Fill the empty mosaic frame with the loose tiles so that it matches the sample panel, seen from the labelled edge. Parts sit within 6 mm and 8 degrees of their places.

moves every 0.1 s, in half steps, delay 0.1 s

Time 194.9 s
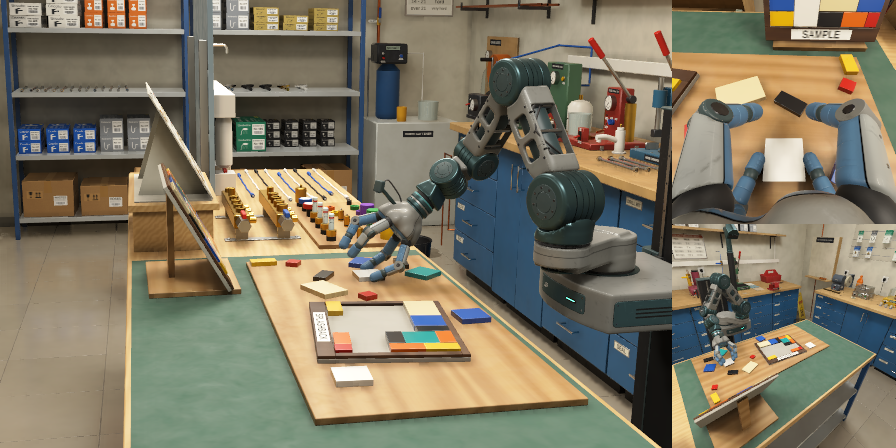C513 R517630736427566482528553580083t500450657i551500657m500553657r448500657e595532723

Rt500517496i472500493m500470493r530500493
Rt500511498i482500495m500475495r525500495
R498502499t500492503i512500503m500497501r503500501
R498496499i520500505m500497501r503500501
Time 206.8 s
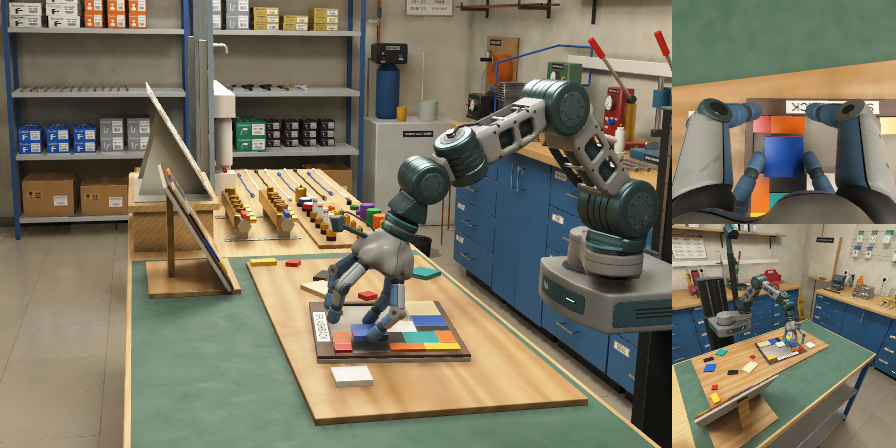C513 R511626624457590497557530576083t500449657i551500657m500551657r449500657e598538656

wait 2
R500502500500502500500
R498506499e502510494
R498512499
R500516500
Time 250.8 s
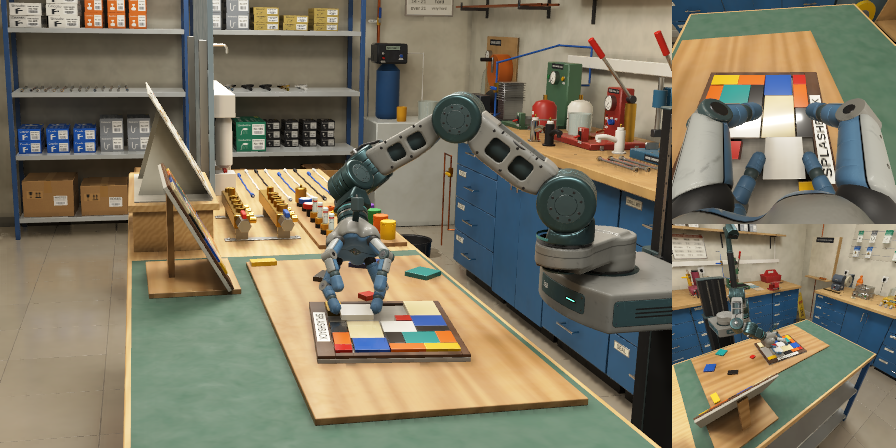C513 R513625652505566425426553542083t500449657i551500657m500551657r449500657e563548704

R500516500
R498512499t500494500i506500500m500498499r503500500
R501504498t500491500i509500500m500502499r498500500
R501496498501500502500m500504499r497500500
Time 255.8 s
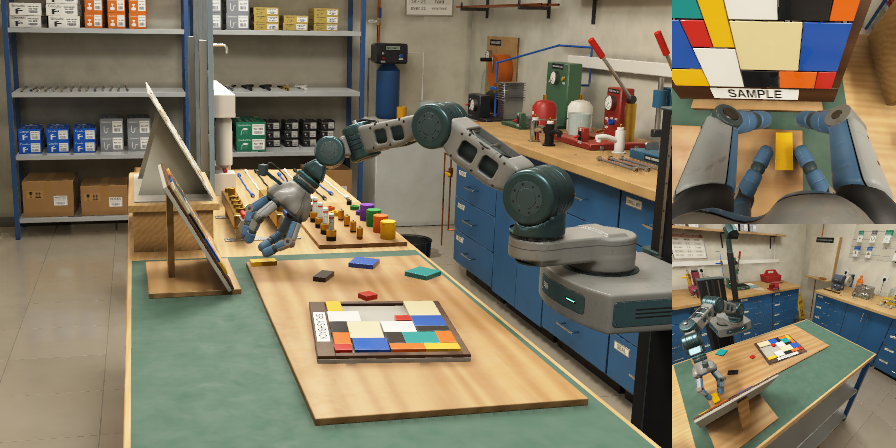C513 R458626761438577484535546582051t500465657i535500658m500535657r465500657e558556740

R502526501
R500528500
R499522502
R500516500
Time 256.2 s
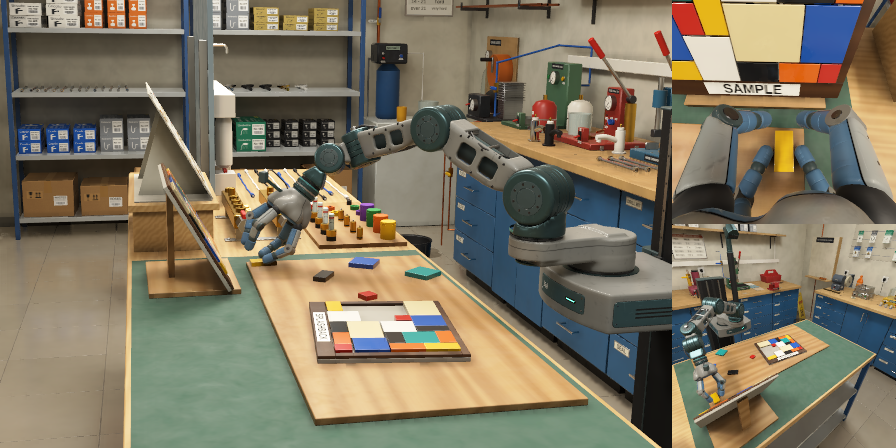C513 R458631761438577484535546582051t500465657i535500658m500535657r465500657e557558741

R500512500t500504500i495500500m500495500r505500500
R500508500
R500510500t500504500i495500500
Rt500504500i495500500m500501500r498500500
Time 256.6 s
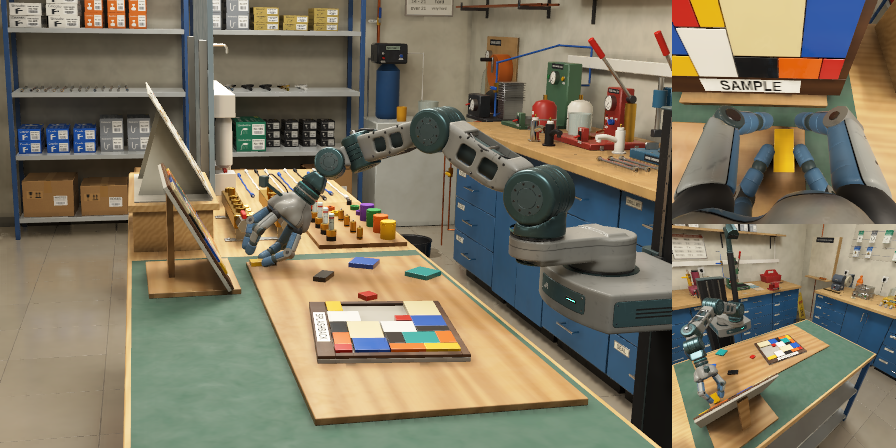C513 R459633761438577484535546582044t500468657i532500658m500531657r468500657e557559741

Rt500504500i495500500m500502500
Rt500504500
Rt500503498i494500497m500493498r507500498
Rt500508496i485500493m500482494r517500494
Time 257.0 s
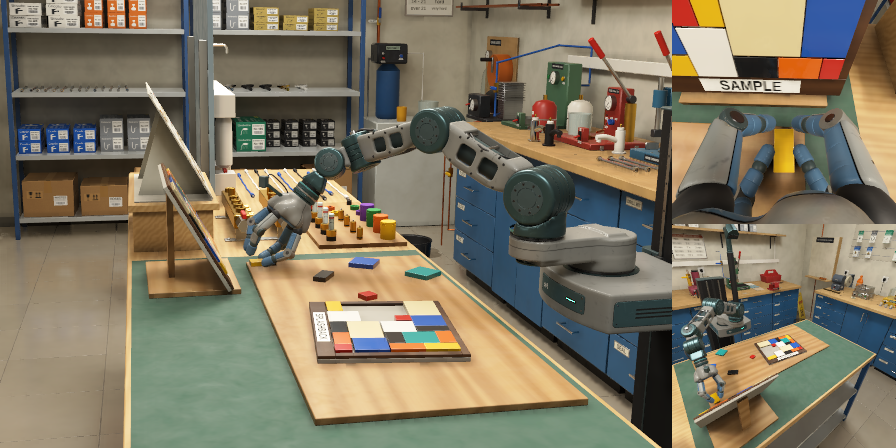C513 R459633761438576484535545582040t500472657i527500657m500531657r468500656e557559741

Rt500514493i476500487m500472488r527500488
Rt500514493i478500487m500471486r528500486
Rt500509496i486500492r528500487
R498498499t500501499i498500499m500475488r525500488
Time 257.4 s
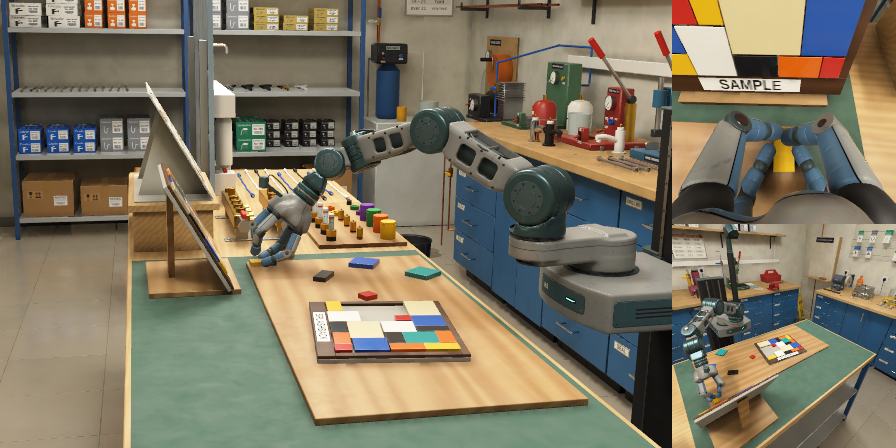C513 R459633761438577484535545582024t500486650i506500646m500529656r471500656e557559741

R500490500t500495502i506500504m500481492r519500492
R500478500t500490505i514500508m500491497r509500497
R504466493t500487506i519500509m500498500r502500500
R512462478500502500500t500495503i509500505m500490497r510500497
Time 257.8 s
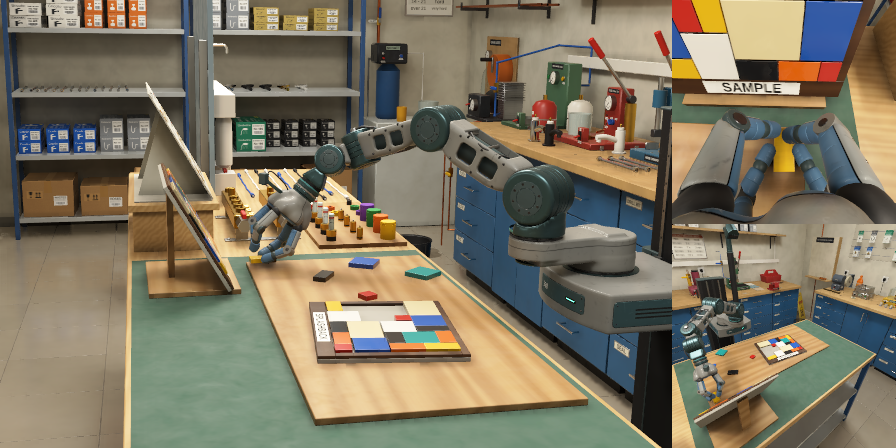C513 R459630761438577484535546582031t500479653i513500651m500530657r470500657e557558741

R523466458t500505498i494500497m500481492r519500492
R536472441500502500500t500512494i483500491m500474488r526500488
R543480429500504500500t500505497i492500495m500482492r518500492
R549486416500504500500t500491505i515500507m500499501r502500501
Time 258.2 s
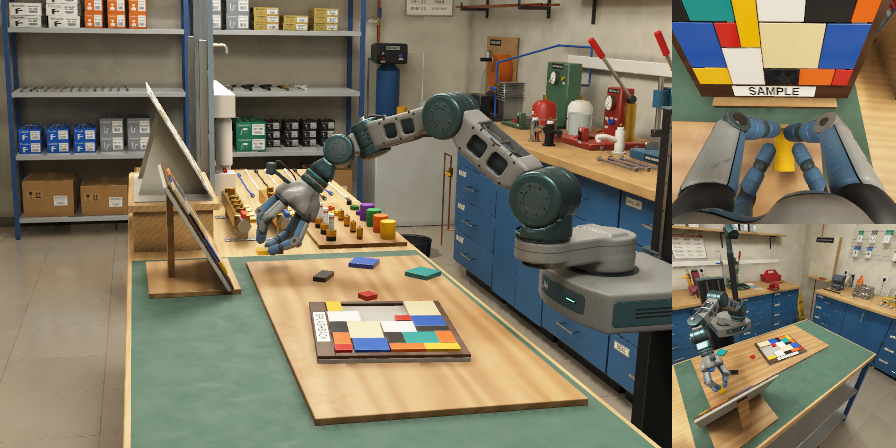C513 R465624751437576485536546581027t500483652i510500649m500529657r471500657e562550733

R552494410501504498500t500488506i520500509
R555498409501504498500e553464425
R555500409501504498500m500496499r504500499e555472425
R555500409501504498500m500495498r505500499
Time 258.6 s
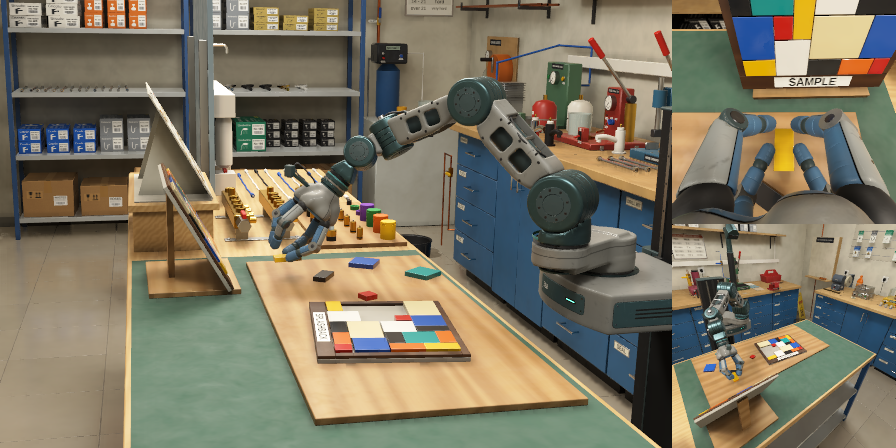C513 R476623732436576487538546580040t500472657i526500657m500532659r469500659e573541717

R555500409501504498500m500494498r506500499
R554502411501506498500m500494498
R554500411500506500500t500498500i502500500m500495498r505500498
R555498409500504500500
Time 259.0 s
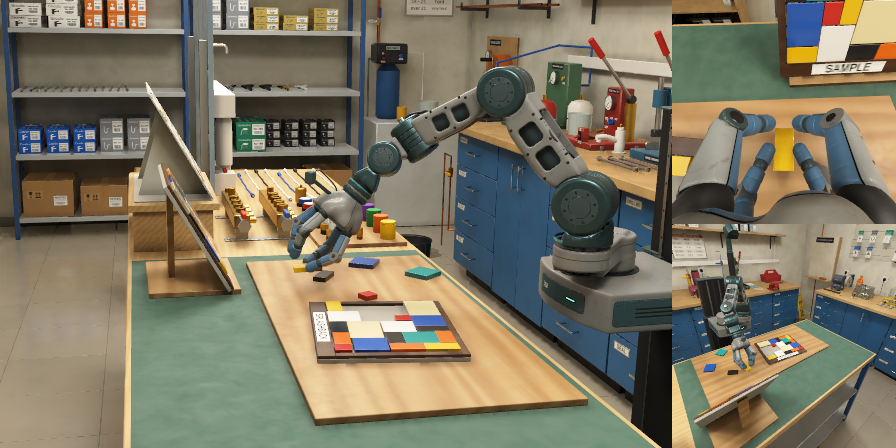C513 R488623712436576489542546579040t500472657i528500657m500531658r469500659e585535702

R554498411501504498500t500499500
R552500410501504498500
R553500408501504498500m500494497r505500497
R555500409501504498500
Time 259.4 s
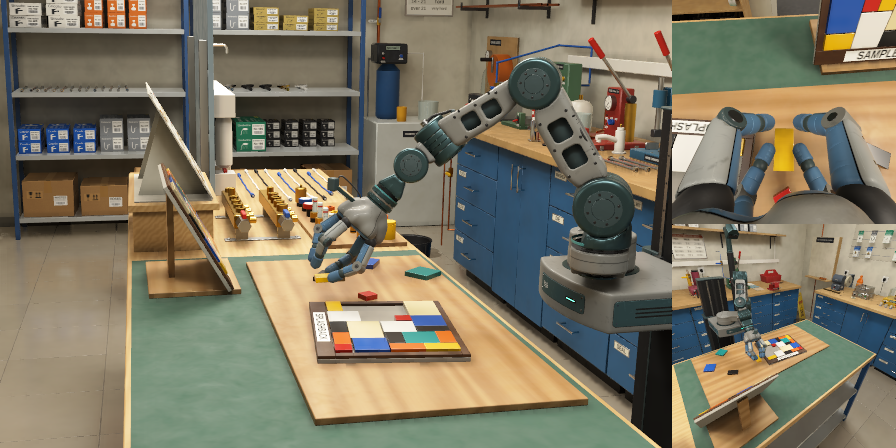C513 R499622693436576491544546577041t500470657i530500657m500531658r469500658e597530690

R555500409500506500500r506500497
R555504409
R551506414500504500500m500494498e550498459
R544506425500504500500
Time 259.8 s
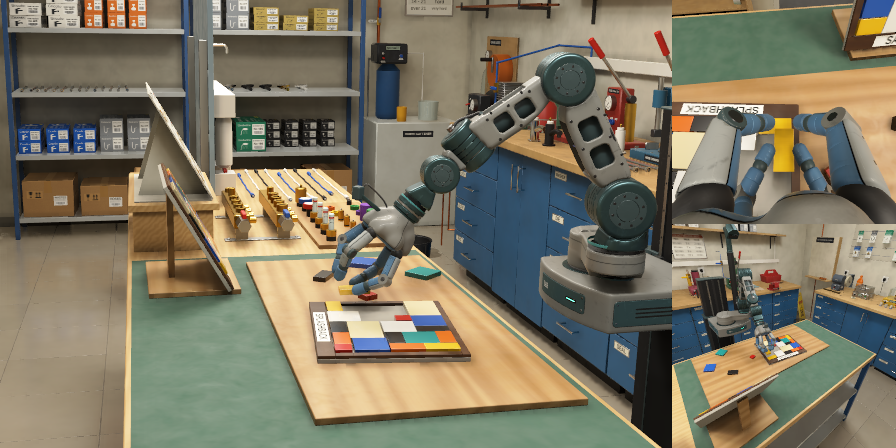C513 R511623673436576493546546576041t500470657i530500657m500530657r469500657e608527680

R536508439501504498500r507500498
R526508455
R518510470
R513510481m500493498
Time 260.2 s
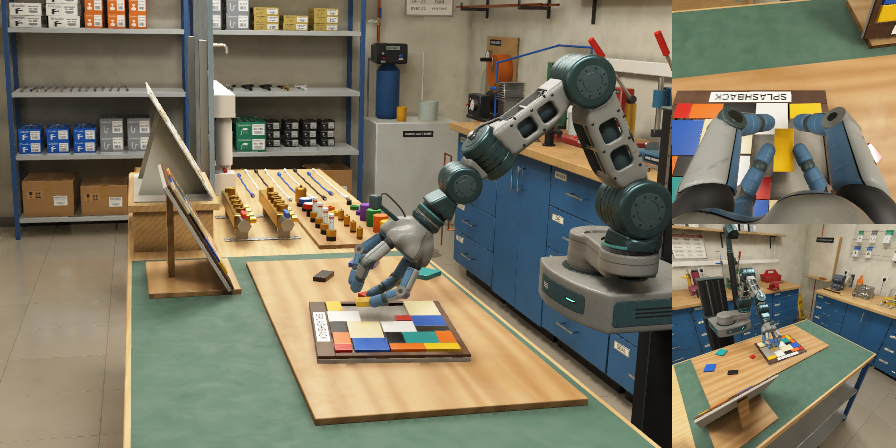C513 R518625661436577495548546575041t500470657i530500657m500530657r469500657e614528674

R505510489r507500498
R501508496
hold
Rr508500498
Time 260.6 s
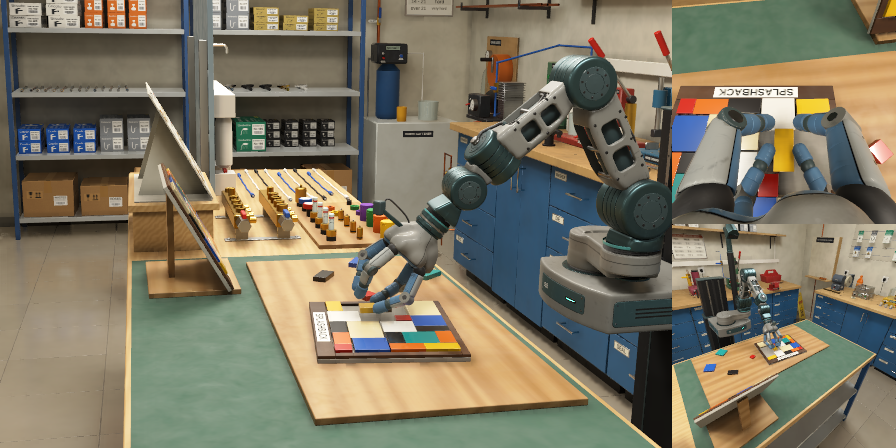C513 R519627659436577495548545575041t500470657i530500657m500530657r469500658e614528672

Rm500492498
hold
hold
R502504501
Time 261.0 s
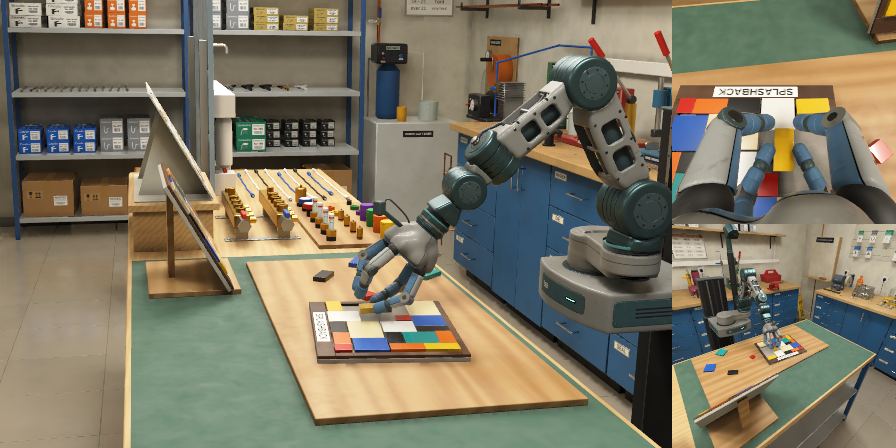C513 R520627659436577495548545575041t500470657i530500657m500530658r470500658e614528672

R502508501500498500500r508500497
R502514501
R499516502
R500516500
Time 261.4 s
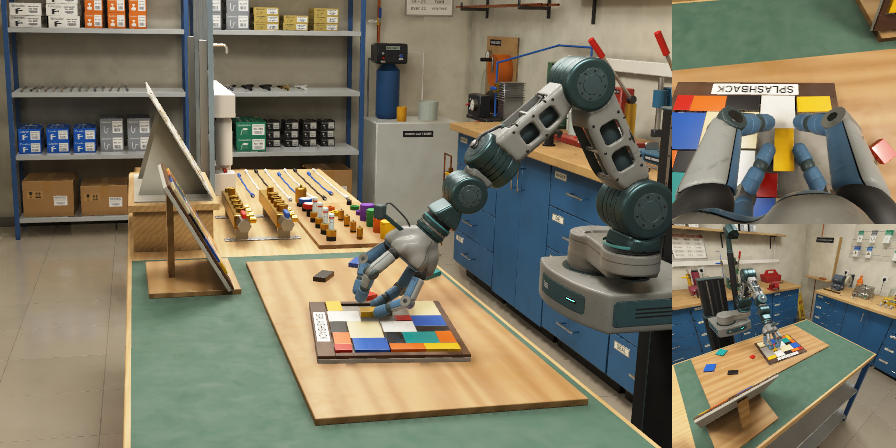C513 R520629659436577494548545575041t500470657i530500657m500530658r470500658e613529672

R498512499t500494500i506500500m500498497r502500497
Rt500490500i510500500m500503497r497500497
R498498501498500499500i509500500m500504498r496500498
R499492504484500498500m500505499r495500499
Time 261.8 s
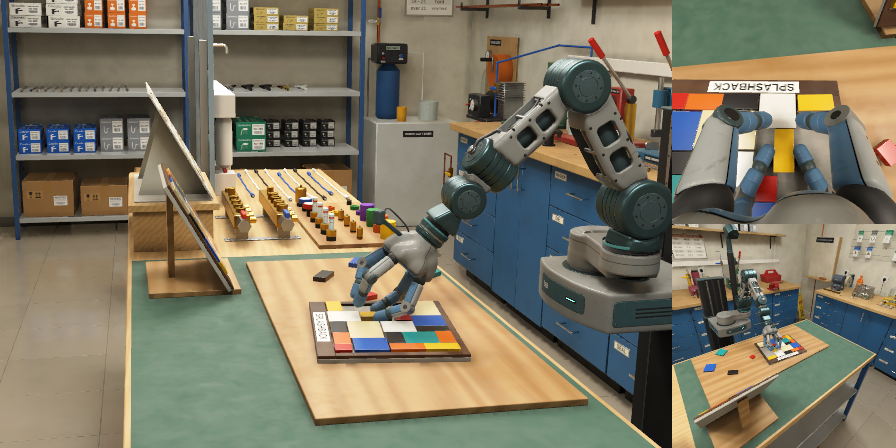C513 R519631659436577494548545575050t500464657i536500657m500532656r468500656e611530672

R497490505469500498500t500501500i500500501m500503500r497500500
R497492503469500498500t500502500i499500500m500503501r497500501
R499494496476500498500i498500500m500502502r498500502
R503498474484498498500
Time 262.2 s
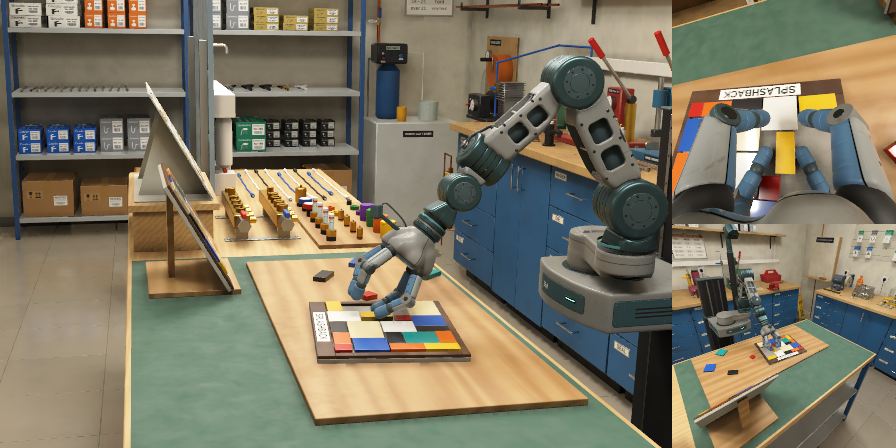C513 R519629659437575481549558566054t500463657i538500658m500536656r464500656e610529677

R504500460
R503500466
R501498482
hold
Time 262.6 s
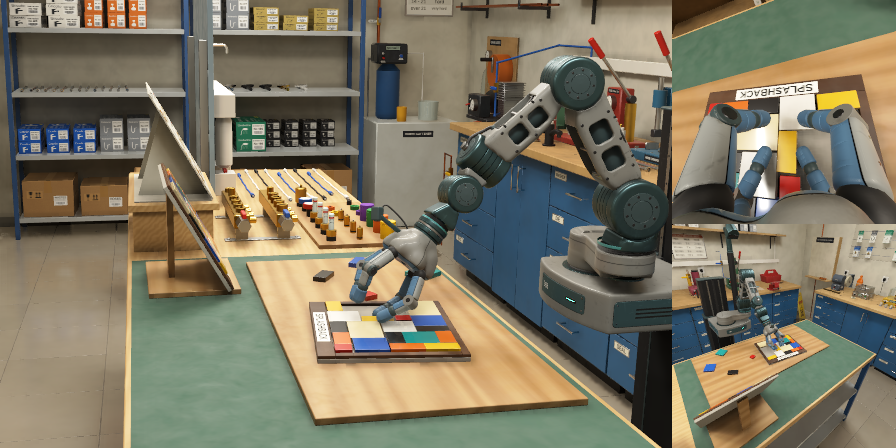C513 R520629652438575477549560563056t500463657i537500658m500538658r463500658e610529676

hold
hold
R501500498m500498499
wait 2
R500486508m500497499
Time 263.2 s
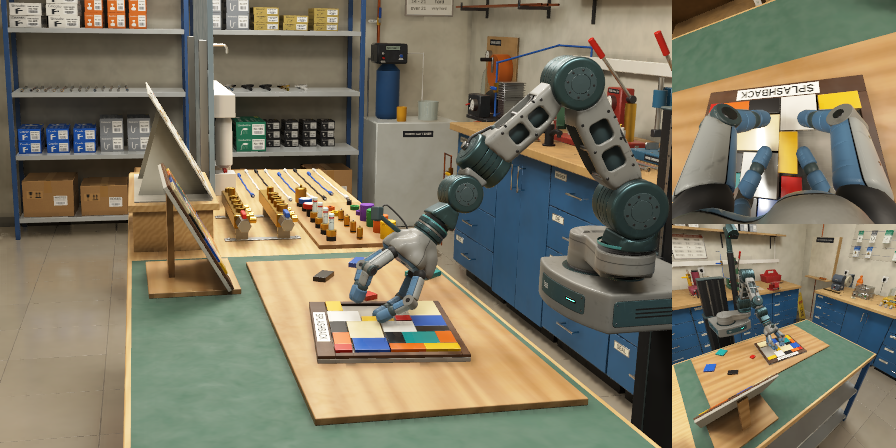C513 R520629652438575477549560563056t500463657i537500658m500538658r463500658e610529676

R499472518
R499470529502496501500
R497478536504490501500i499500500m500499500r501500500
R494488546506484500500t500503499i494500498m500496499r506500498
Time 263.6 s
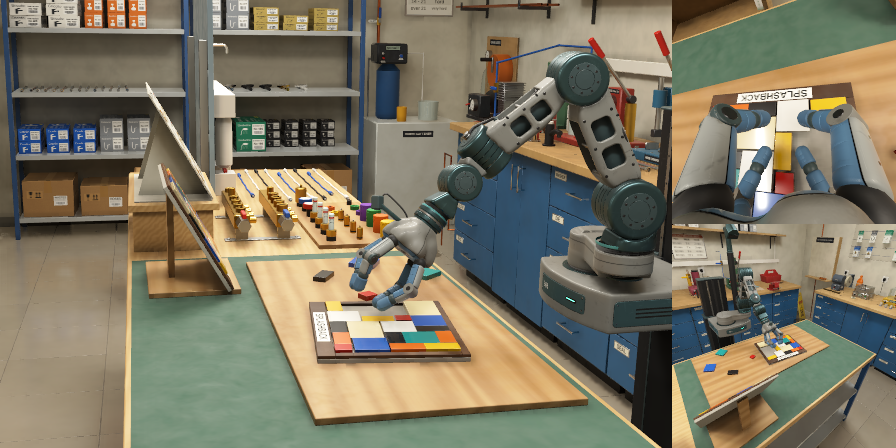C513 R520624656438575476547560565054t500463657i537500658m500536657r463500658e613527678

R495492559510480501500t500499500i499500500m500501500r501500500
R496494569510476503500t500503499i494500498m500496499r506500498
R495496575512472503500t500499501i501500501m500502501r499500501e484508539
R494500579512470503500t500503499i496500499m500496499r504500499e474510543
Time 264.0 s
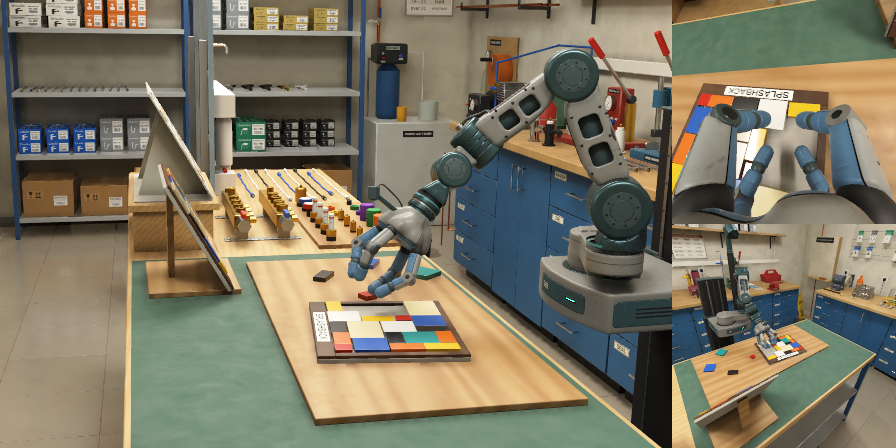C513 R519622669441576472535555576051t500464657i533500657m500534656r466500657e611526684

R496504580511470505500t500500501i503500501m500502501r497500501e470508546
R493508581509472504500e469510548
R496510580509472504500t500499501r497500501
R499510568507476504500
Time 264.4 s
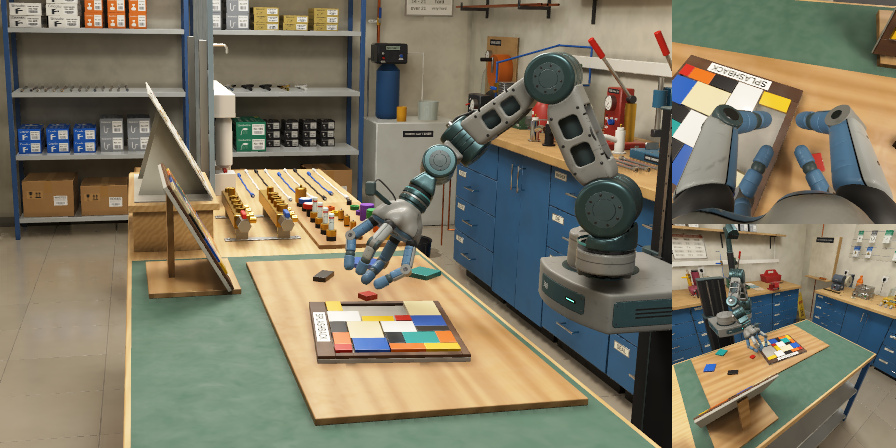C513 R518623686446577466515549586051t500465657i535500657m500535657r465500657e606528693

R497510553507482504500
R497512534505488503500
R499512518501492502500
R499508510
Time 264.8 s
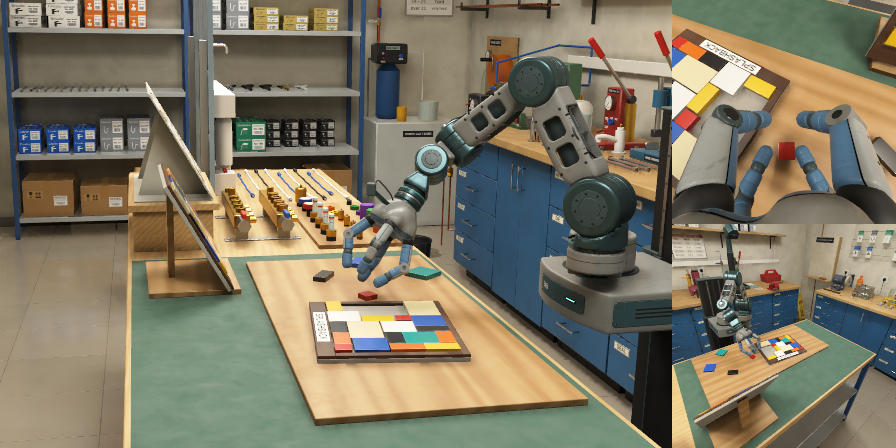C513 R518625696448577462503546589052t500465658i536500657m500535657r464500658e601530701

R501506504
hold
hold
hold
R499514498
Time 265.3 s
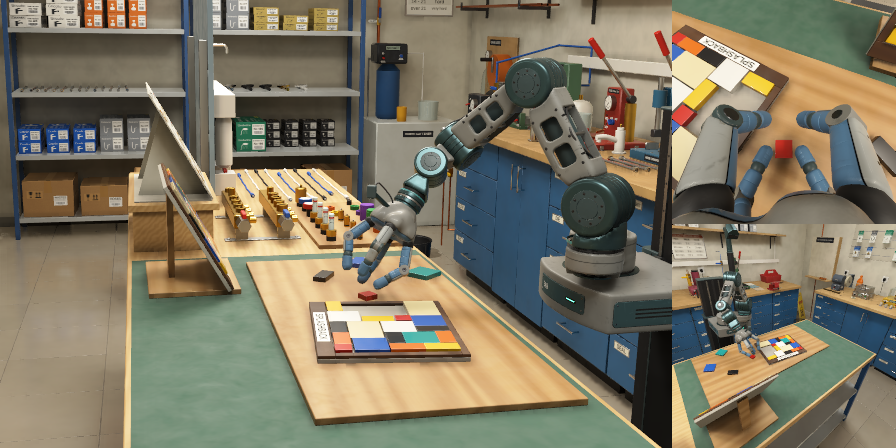C513 R518626697448576462502546589052t500465658i536500657m500535657r464500658e599531703

R497528497
R499530498
R500522500
R500516500
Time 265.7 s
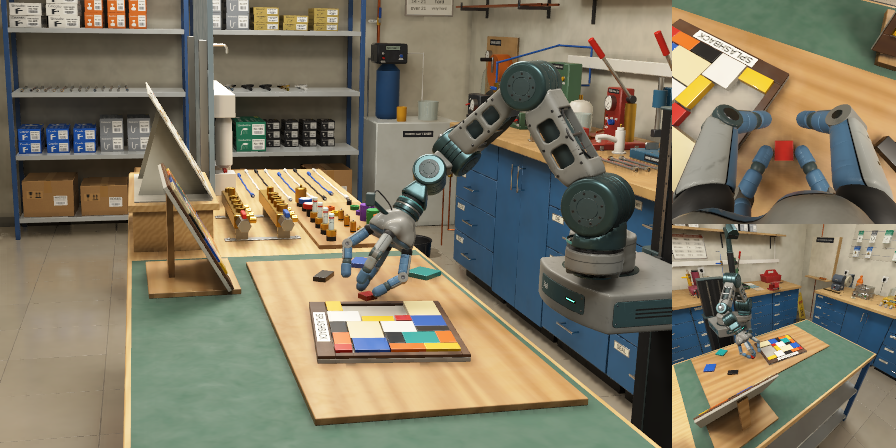C513 R517631697448576462502546589052t500465658i536500657m500535657r464500658e597533704

R500512500t500505500i495500500m500495500r505500500
R500510500
R500510500t500505500r504500500
Rt500505500i495500500m500503501r498500501
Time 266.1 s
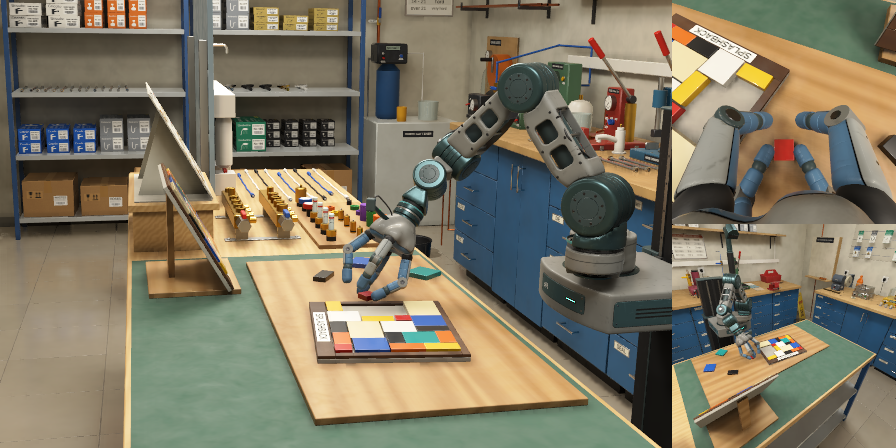C513 R517633697448576462502546589045t500468658i533500657m500532657r469500657e596534705

Rt500504500i495500500
Rt500502499i497500499m500497499r503500499
Rt500507497i489500496m500487496r513500496
R500506500t500512494i481500491m500478491r522500491
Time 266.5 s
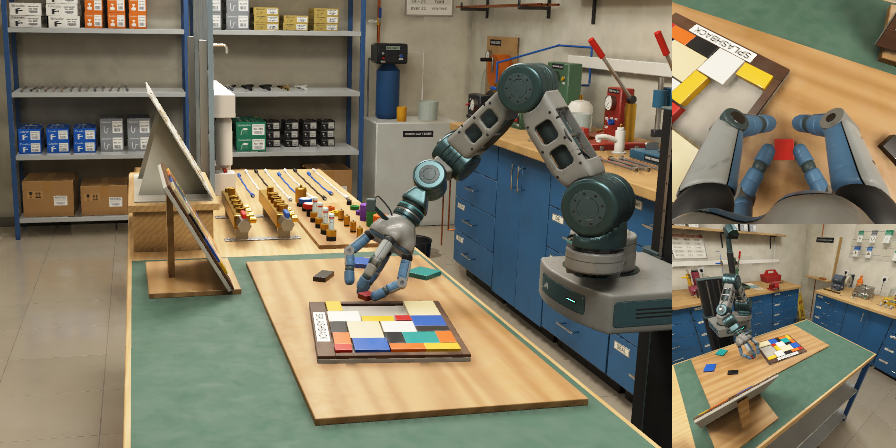C513 R517633697448576462502546589039t500473657i528500657m500531657r469500657e596534705

R500492500t500514493i478500488m500474488r526500488
R499474498t500509495i485500491
R499462487500506500500t500502499i496500498m500478490r522500490
R500462477500512500500t500498501i503500502m500479491r520500491
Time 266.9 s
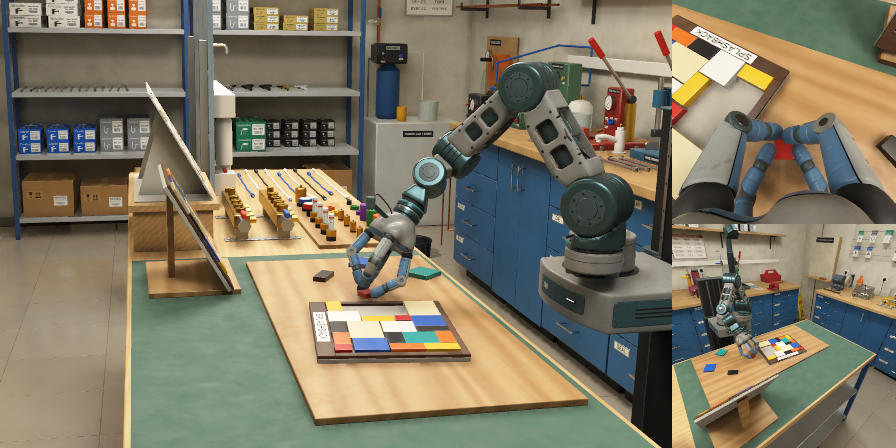C513 R517631697448576462502546589024t500486651i508500647m500529656r471500656e597533704

R498468460500518500500t500493504i510500506m500488496r512500496
R497476450500524500500t500491504i513500506m500492497r508500497
R497484441500530500500t500492504i513500506m500494498r506500498
R498492435502534501500t500493503i511500505m500496500r504500500
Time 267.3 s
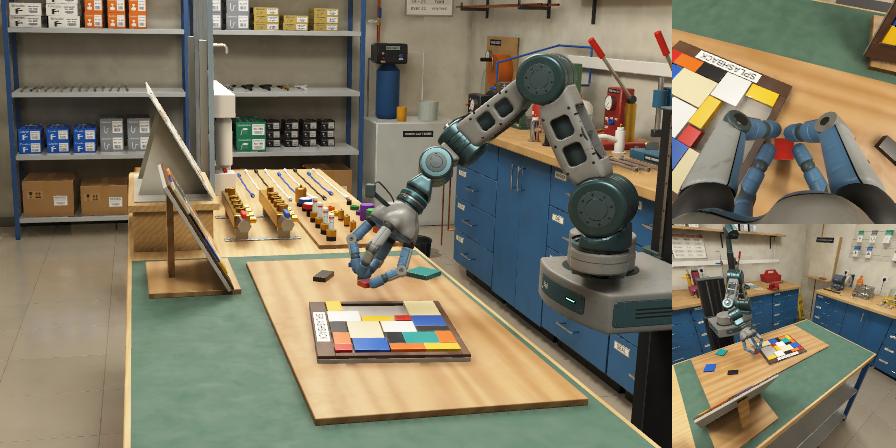C513 R517624689444576469514546588031t500480654i515500652m500530657r470500657e604528695

R499498434502534501500t500495502i509500504m500497500r502500500
R499502434500532500500t500496502
R497504441500530500500m500496500r504500500
R499506450502526501500
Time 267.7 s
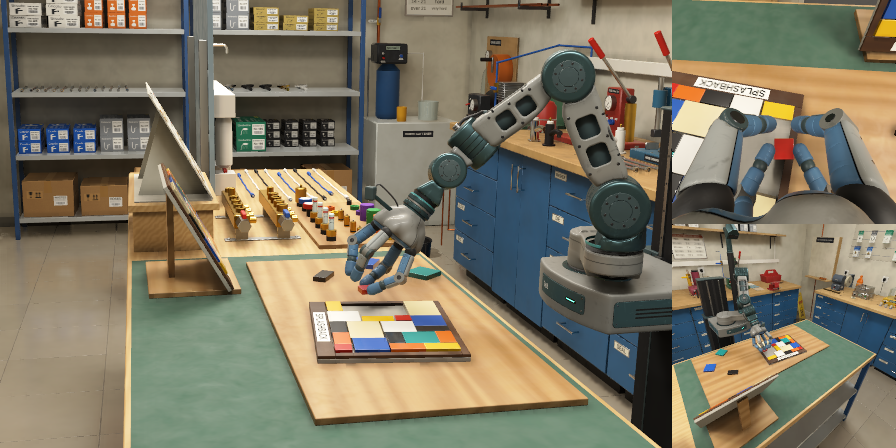C513 R516623676438577483535546582039t500473657i527500657m500531658r469500658e610526683

R500506461502520501500m500495499r505500499
R499506471500514500500t500499500i502500501m500496499r504500499
R498508483500510500500i502500500m500495498r504500498
R500510492
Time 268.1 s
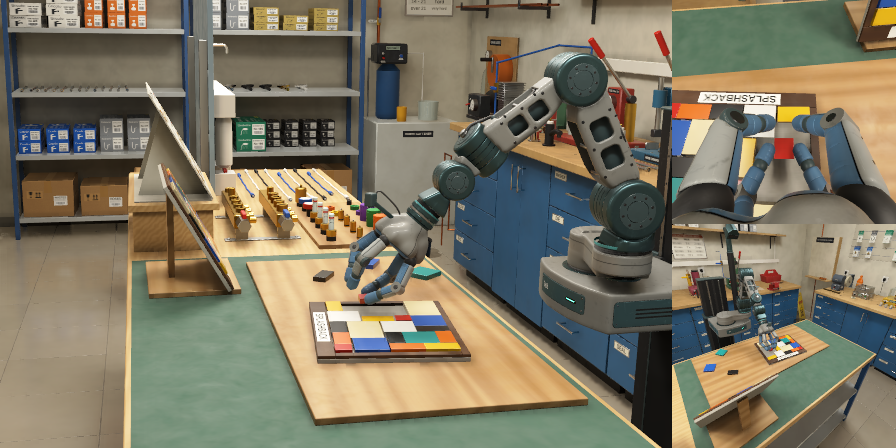C513 R516625667436577493547546576041t500472658i528500657m500531659r469500659e612527677

R501508496
R501506498m500495498r505500498
hold
Rm500495497r506500497
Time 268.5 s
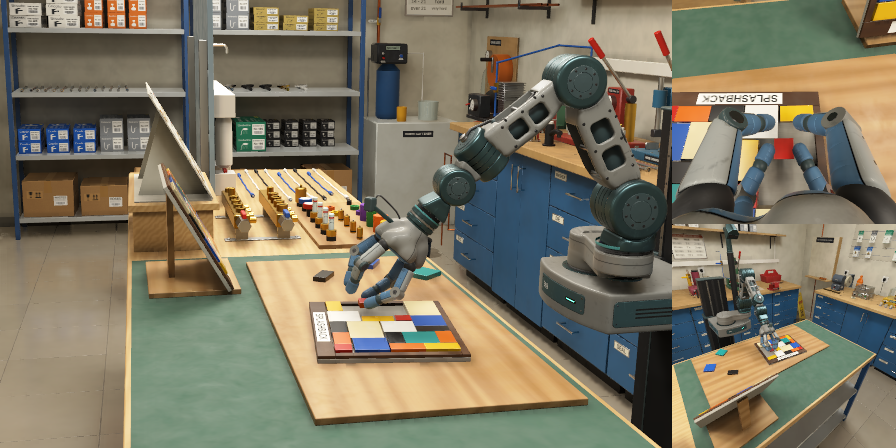C513 R516626666436577495549546575041t500471658i530500657m500531658r469500658e611528675

hold
hold
Rm500494498r506500498
hold
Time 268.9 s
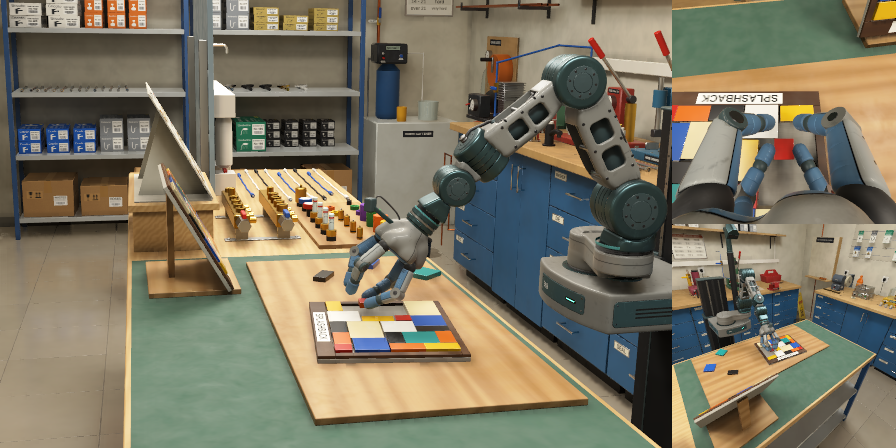C513 R516627666436577495549546575041t500471658i530500657m500531657r469500657e611528675

R501502502500502500500
R501508502m500493498
R500514500
R500518500r507500498
R498516499m500493498
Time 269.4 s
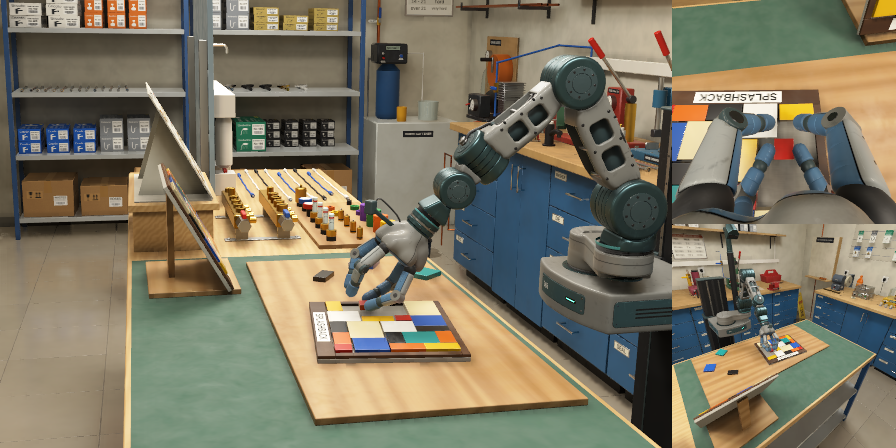C513 R516628666436577495549546574041t500471658i530500657m500531657r469500657e610529675

R496512501t500494500i506500501m500499499r501500499
R496504501t500490500i509500500m500504499r496500499
R500498500498500499500i509500500m500506499r494500499
R499492504486500498500m500506499r494500499
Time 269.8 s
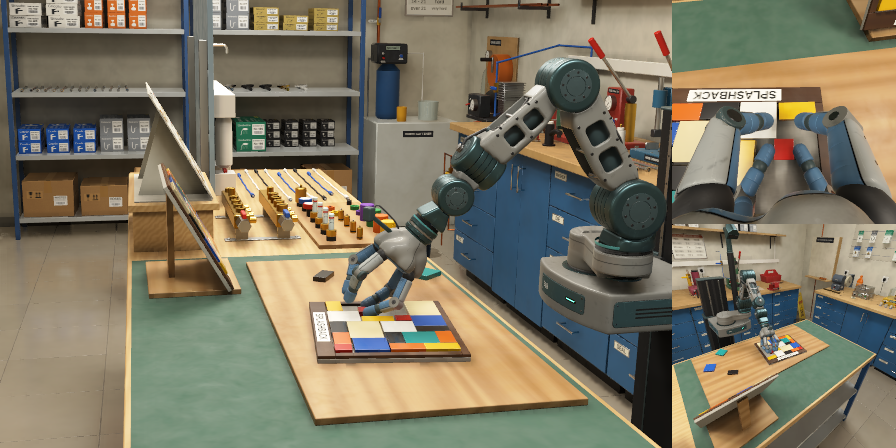C513 R515631666436577495549546574047t500466658i534500658m500532657r468500657e608530675

R496492507471500499500t500501500i501500500m500503500r497500500e498502531
R495492505468500498500t500502500i499500500e493504533
R500494494474500497500m500500501r500500501e492500523
R501496473485500500500
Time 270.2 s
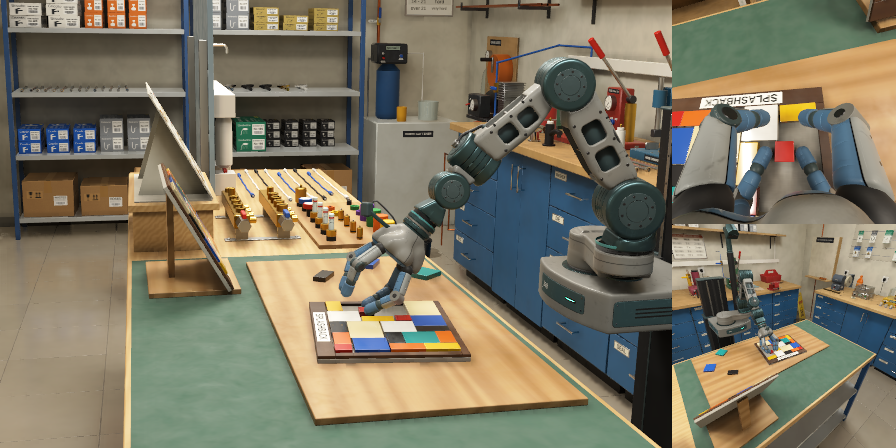C513 R515629666437576483550556566055t500463658i538500657m500537656r463500657e607530680

R502500461m500500501
R505500466
R503500482
hold
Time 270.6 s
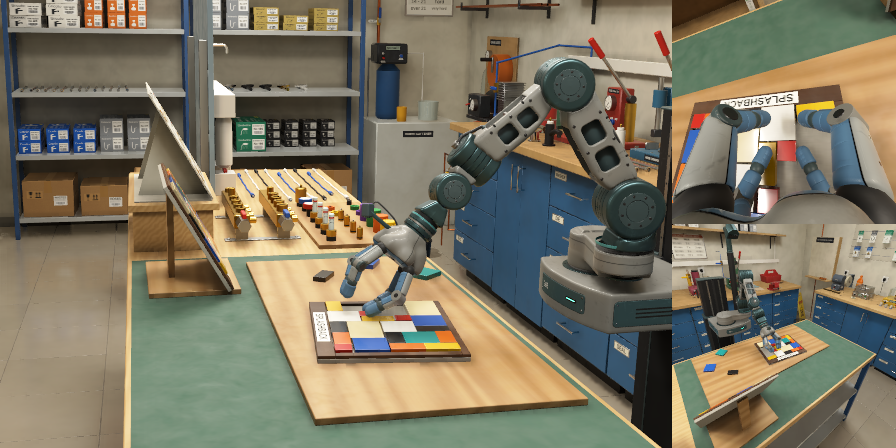C513 R515629660437574479550560562055t500463658i538500657m500537657r463500657e607530679

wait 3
R501500498
hold
Rm500499499
hold
R500498500
R500484508
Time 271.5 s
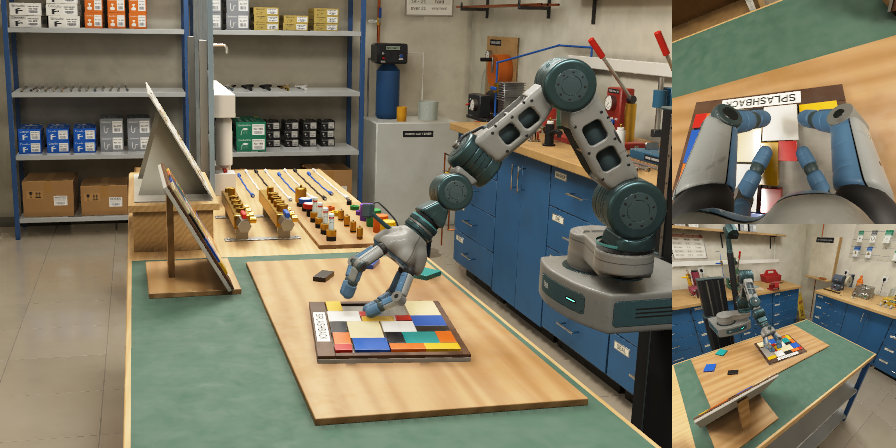C513 R515629659437574479550560562056t500463658i538500657m500538657r463500657e607530678

R497472520
R494468531501494498500m500499500
R491474543502488499500t500494500i505500500m500506500r494500500
R491480560504480501500t500493500i506500500r493500500
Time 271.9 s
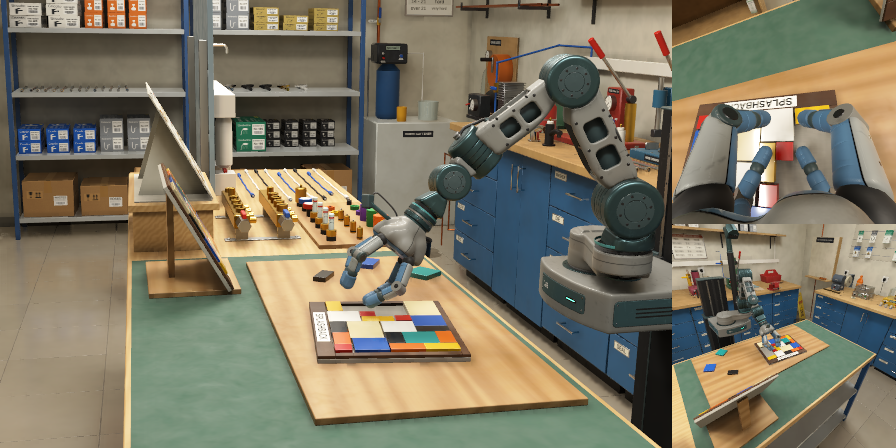C513 R515624663437575478549560563055t500463658i538500657m500537657r463500657e609528680

R491484574504474501500t500495500i505500500r495500500
R491488589504468501500t500491500i509500500m500509501r491500500
R491490597506466502500t500495500i506500500m500506501r494500500
R495494600506464502500t500488500i513500500m500513500r487500500
